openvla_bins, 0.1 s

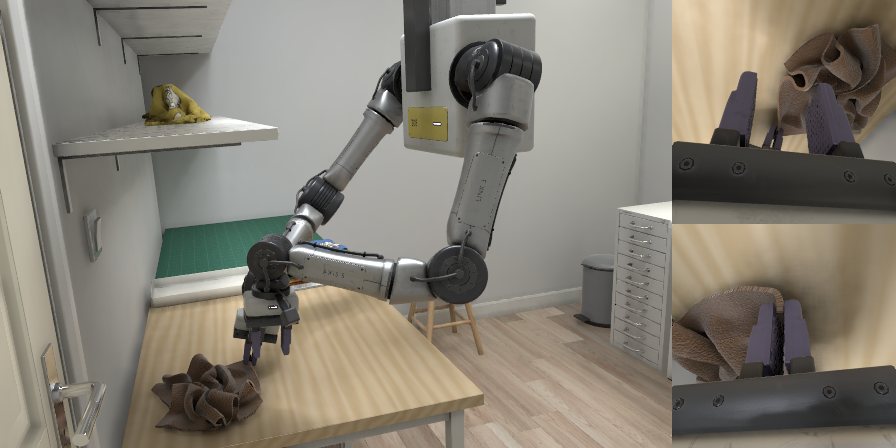R -192 297 1235, -22 96 17, 97 18 18, 6. L -122 228 1028, -3 98 20, -97 3 -25, 43. Base. Camera 576, -6 -97 -22

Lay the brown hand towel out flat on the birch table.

128 125 135 127 127 131 3 128 128 128 128 128 128 116 128 128 128
